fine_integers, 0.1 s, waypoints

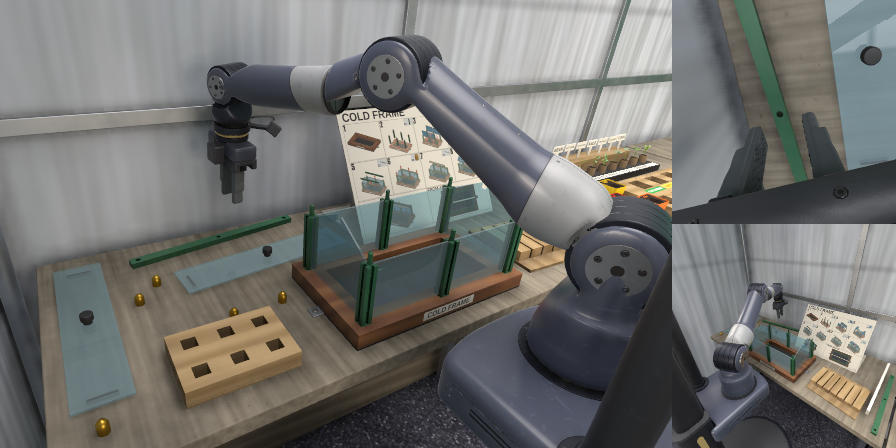R 679 278 119, 10 1 -100, -98 -15 -10, 33. Base. Camera -154 569 504, 74 -49 -46, -53 -85 6
67903,27841,11940,-23232,20061,-1034,3343,0,0,0

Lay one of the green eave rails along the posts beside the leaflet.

69367,29631,10376,-23114,20072,-1104,3343,0,13,-2
